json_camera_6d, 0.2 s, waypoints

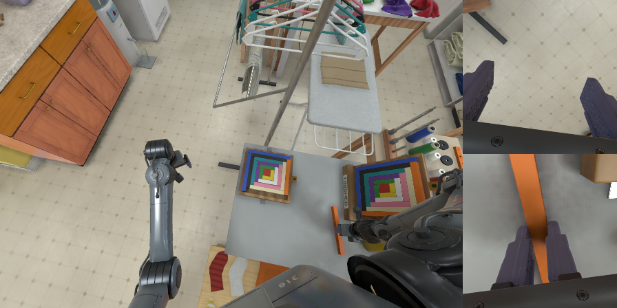R 531 372 873, 0 37 93, 100 4 -2, 19. L -229 65 763, 0 36 93, -91 38 -15, 94. Base. Camera 1864, 0 -36 -93
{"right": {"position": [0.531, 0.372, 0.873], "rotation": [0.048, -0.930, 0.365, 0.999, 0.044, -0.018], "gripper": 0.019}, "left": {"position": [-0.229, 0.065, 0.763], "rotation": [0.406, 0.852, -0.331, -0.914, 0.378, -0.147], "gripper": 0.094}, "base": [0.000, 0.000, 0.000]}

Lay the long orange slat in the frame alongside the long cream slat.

{"right": {"position": [0.531, 0.370, 0.869], "rotation": [0.047, -0.930, 0.366, 0.999, 0.043, -0.020], "gripper": 0.000}, "left": {"position": [-0.230, 0.065, 0.763], "rotation": [0.406, 0.852, -0.331, -0.914, 0.378, -0.147], "gripper": 0.094}, "base": [0.000, 0.000, 0.000]}
